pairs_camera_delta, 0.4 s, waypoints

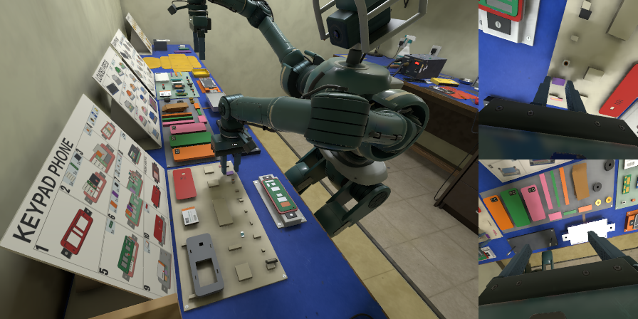R -151 -404 875, -5 81 59, -30 -58 76, 110. L -29 29 729, -6 80 60, -92 18 -34, 30. Base. Camera 480, 5 -80 -59

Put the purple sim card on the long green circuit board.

R: position x=+0 y=+0 z=+0 | L: position x=-1 y=+6 z=+4
